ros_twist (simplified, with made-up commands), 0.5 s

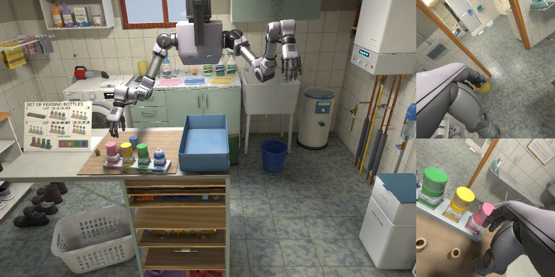R 540 -445 157, 0 -1 -100, 97 -26 1, 66, tips 15 6 124, 24 87 125, 5 87 125, -11 40 65, -27 38 59. L 592 425 471, 0 0 -100, -100 0 0, 96, tips 15 12 123, 26 -105 124, 5 -106 125, -16 -106 122, -40 -102 103. Base. Camera 1954 79 851, -88 -2 -47, -1 100 -3

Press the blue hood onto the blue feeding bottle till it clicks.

right_twist: {linear: {x: -0.219, y: 0.042, z: -0.108}, angular: {x: 0.00, y: 0.00, z: 0.00}}
right_gripper: {position: 0.066}
right_thumb: {thumb_x: 0.000, thumb_y: 0.000, thumb_z: 0.000}
right_index: {index_x: 0.000, index_y: 0.000, index_z: 0.000}
right_middle: {middle_x: 0.000, middle_y: 0.000, middle_z: 0.000}
right_ring: {ring_x: 0.000, ring_y: 0.000, ring_z: 0.003}
right_little: {little_x: 0.000, little_y: 0.000, little_z: 0.000}
left_twist: {linear: {x: 0.000, y: 0.000, z: 0.000}, angular: {x: 0.00, y: 0.00, z: 0.00}}
left_gripper: {position: 0.096}
left_thumb: {thumb_x: 0.000, thumb_y: 0.000, thumb_z: 0.000}
left_index: {index_x: 0.000, index_y: 0.000, index_z: 0.000}
left_middle: {middle_x: 0.000, middle_y: 0.000, middle_z: 0.000}
left_ring: {ring_x: 0.000, ring_y: 0.000, ring_z: 0.000}
left_little: {little_x: 0.000, little_y: 0.000, little_z: 0.000}
cmd_vel: {linear: {x: 0.000, y: 0.000}, angular: {z: 0.000}}
